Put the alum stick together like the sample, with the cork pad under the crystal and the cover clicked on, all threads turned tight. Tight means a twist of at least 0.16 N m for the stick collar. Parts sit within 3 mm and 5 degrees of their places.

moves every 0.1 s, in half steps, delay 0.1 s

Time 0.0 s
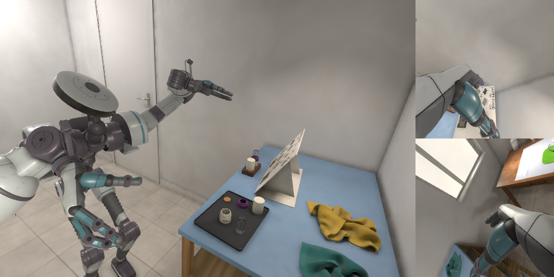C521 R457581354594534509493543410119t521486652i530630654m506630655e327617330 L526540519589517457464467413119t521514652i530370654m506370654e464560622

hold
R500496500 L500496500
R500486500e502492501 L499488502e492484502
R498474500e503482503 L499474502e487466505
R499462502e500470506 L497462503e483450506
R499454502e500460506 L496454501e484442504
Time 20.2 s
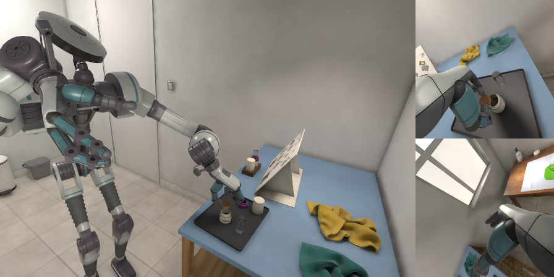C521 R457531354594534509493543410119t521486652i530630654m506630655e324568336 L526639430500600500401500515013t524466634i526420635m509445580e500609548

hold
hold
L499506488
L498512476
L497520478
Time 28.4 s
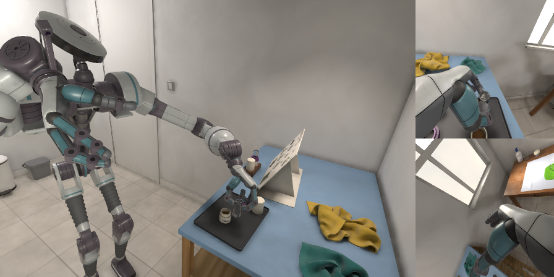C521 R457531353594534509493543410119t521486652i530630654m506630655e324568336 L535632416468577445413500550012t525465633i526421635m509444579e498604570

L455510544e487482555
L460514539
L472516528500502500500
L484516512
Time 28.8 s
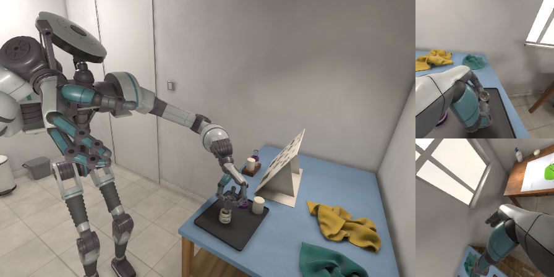C521 R457531354594534509493543410119t521486652i530630654m506630655e324569336 L527634425468577444413500549012t525465633i526421635m509444579e495601580

L497516505
L500516500
L500514500
L500516500
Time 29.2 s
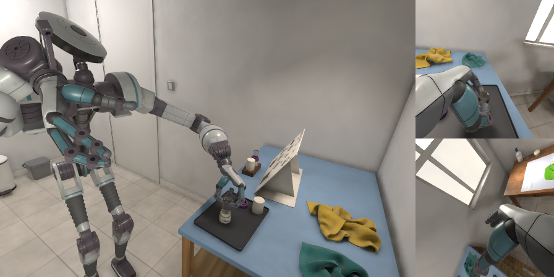C521 R457531354594534509493543410119t521486652i530630654m506630655e325569336 L526637426468577445413500550012t525465633i526421635m509444579e494601582

L500514500
L500510500
hold
hold
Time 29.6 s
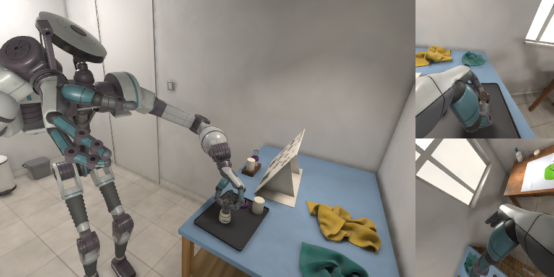C521 R457531354594534509493543410119t521486652i530630654m506630655e325569336 L526639426468577445413500550012t525465633i526421635m509444579e493603582

Lt500499499i500503499
Lt499500500i500501500
Lt500501500i500499500
Lt500501500
Lt500501500i500499500
Lt500502500i500499500
Lt500506500i499495500m500500501
Lt500507500i499492499m500501506
Lt500503500i499494500m500502509
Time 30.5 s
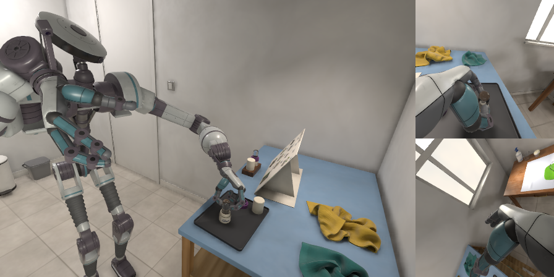C521 R457531354594534509493543410119t521486652i530630654m506630655e325569336 L526640426468577445413500550020t524471633i526416635m509444580e493603582

Lt500499500i500498500m500502509
L503490505m500500507
L508472517m500499505
L522460530504510493500
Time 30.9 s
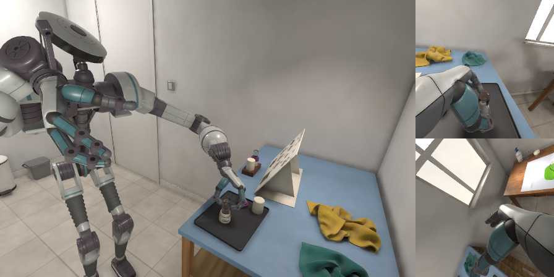C521 R457531354594534509493543410119t521486652i530630654m506630655e325569336 L526638426468577445413500550022t524472633i525412635m509446591e493602582

L533462541514526480500
L543474547523542469500
L547486546528552464500
L546494544532558461500
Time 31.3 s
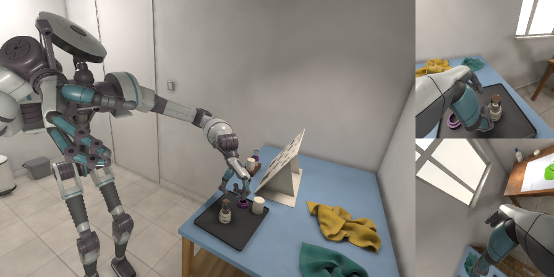C521 R457531354594534509493543410119t521486652i530630654m506630655e325569336 L533632435471587459425506566022t524471633i525412635m509445593e496592586

L544496543533560459500
L542496543531558459500
L539498542528554462500
L531500535523544469500
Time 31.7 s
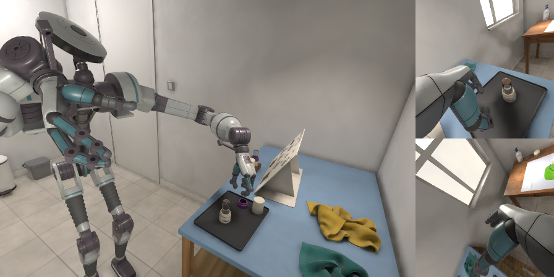C521 R457531354594534509493543410119t521486652i530630654m506630655e325569336 L542632445487598487459506591022t524471633i525412635m509445593e500586583

L523500525519532477500
L514500515513520486500
hold
hold
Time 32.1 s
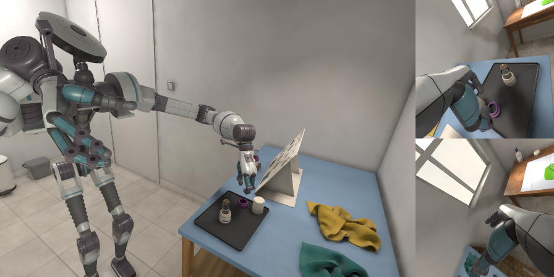C521 R457531354594534509493543410119t521486652i530630654m506630655e325569336 L547632450500600500479500598022t524471633i525412635m509445593e501584581

L500500500500500500500
hold
L500500500
hold
Lt500502504i499495506m500500505
Lt500513515i499482516m499498524
Lt502527520i502468518m497473550
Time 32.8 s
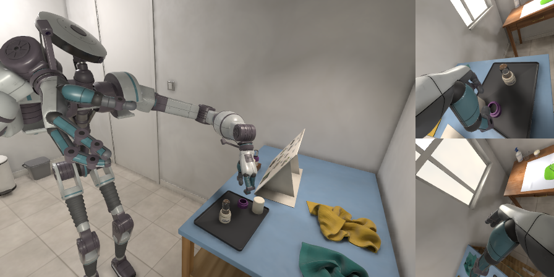C521 R457531354594534509493543410119t521486652i530630654m506630655e325569336 L547632450500600500480500598026t524473636i525408640m509446597e502584581

Lt501534513i504470510m497434552
Lt497527503i505479501m499437532
Lt496514499m500457509
Lt497507498m500481500
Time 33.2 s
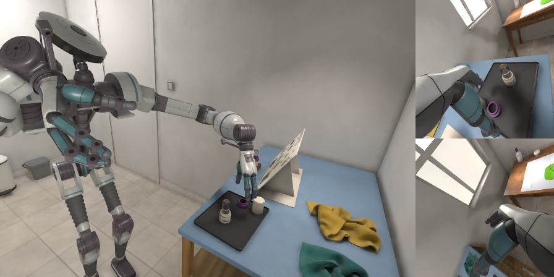C521 R457531354594534509493543410119t521486652i530630654m506630655e325569336 L547632450500600500480500598112t524510653i529371654m506383655e502584581

hold
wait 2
Lt501500500
hold
Lt502500500
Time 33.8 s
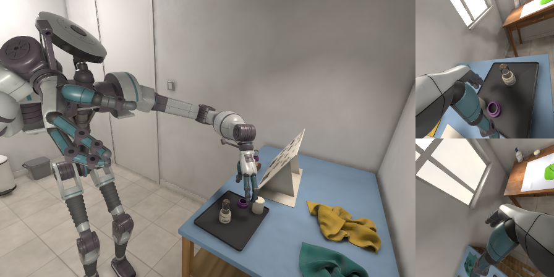C521 R457531354594534509493543410119t521486652i530630654m506630655e325569336 L547632450500600500480500598119t523514651i529370653m505370654e502584581

L500502500t499494502i500506501m500503500
L500510500t498490502i500509501m500506500
L500518500t498489501i500511501m500509500
L500522500t500489500i500510500m500510500e500500500
L502522500t500490500i500510500m500511500
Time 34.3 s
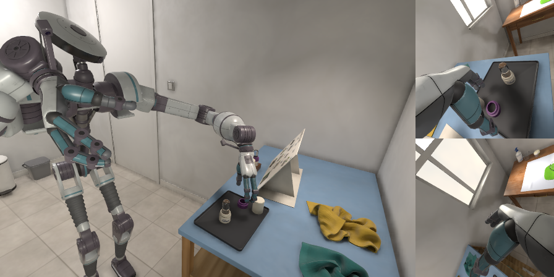C521 R457531354594534509493543410119t521486652i530630654m506630655e325569336 L547635450500600500480500598102t521502654i529381655m506378654e501585581

L502526500t500490500i501510500m500511500
L500532500t500490500i501510500m500511500
L500534500t500490500i500510500m500511500
L500532500t500497500i500505500m500505500
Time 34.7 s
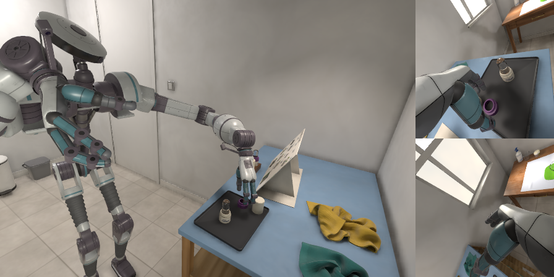C521 R457531354594534509493543410119t521486652i530630654m506630655e325569336 L547640450500600500480500598075t521489653i530395655m506393654e501586581

L500528500t500498500i500503500m500505500
L500522500t500501500m500501500
L500518500t500497500i500503500m500501500
L500516500t500499500i500501500m500502500
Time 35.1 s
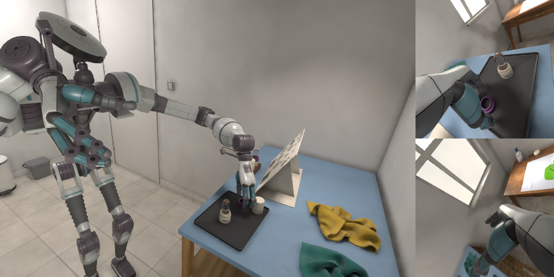C521 R457531354594534509493543410119t521486652i530630654m506630655e325569336 L547646450500600500480500598068t521487654i530399655m506398654e501588580

L500516500i500501500m500501500
L500514500t500496500i500503500m500502500
L500514500t500499500i500499500m500501500
L500512500
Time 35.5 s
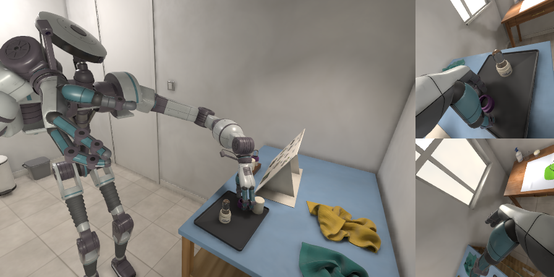C521 R457531354594534509493543410119t521486652i530630654m506630655e325569336 L547649450500600500480500598063t521484654i530402655m506399654e500589580

Li500498500
hold
L500500500
hold
Li500501500
Lt500496500i500504500m500504500
Lt500493500i500508500m500508500
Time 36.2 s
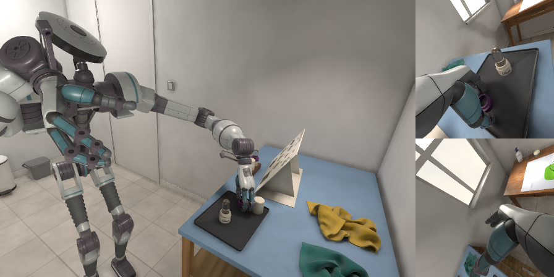C521 R457531354594534509493543410119t521486652i530630654m506630655e325569336 L547650450500600500480500598063t521484654i530400655m506400654e500590580

Lt500490500i500510500m500510500
Lt500496500i500505500m500505500
Lt500496500i500505500m500505500
Lt500496500
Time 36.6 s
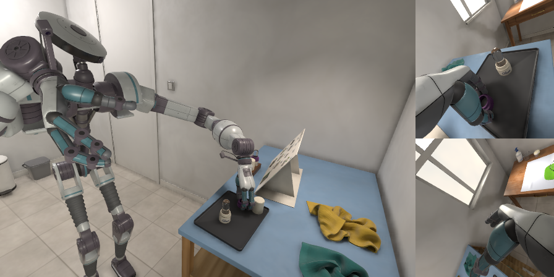C521 R457531354594534509493543410119t521486652i530630654m506630655e325569336 L547650450500600500480500598045t522476654i530411655m506411654e500590580

Lt500499500i500501500m500501500
Lt500494498i500504499m500501499
Lt501488497i500507498m500502499
Lt501486497i500508498m500504499
Lt501487498i500509498m500505499
hold
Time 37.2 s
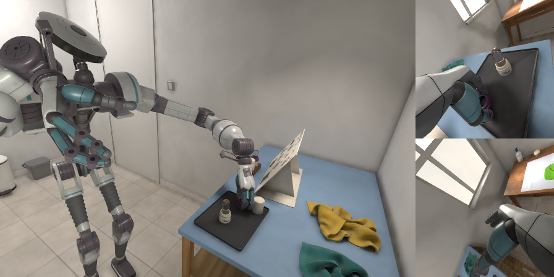C521 R457531354594534509493543410119t521486652i530630654m506630655e325569336 L547650450500600500480500598041t522473653i530412654m506411654e500590580

L500486500
L500464500
L500432500
L498410499500496500500
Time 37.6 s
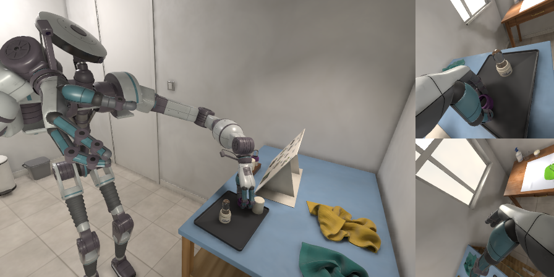C521 R457531354594534509493543410119t521486652i530630654m506630655e325569336 L547647450500600500480500598041t522473653i530413654m506411654e500589580

L489402488500478500500e511466501
L475416473500456500500
L463440460500438500500
L460462454500430500500
